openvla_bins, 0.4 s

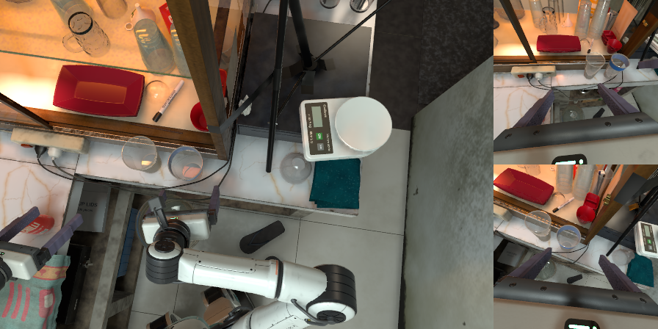R -137 71 906, 3 -39 92, 99 -9 -8, 119. L -452 124 894, 26 -49 83, 97 11 -24, 110. Camera 1136, 0 -20 -98

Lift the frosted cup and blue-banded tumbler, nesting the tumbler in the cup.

113 118 151 164 128 153 237 163 94 179 175 132 161 219
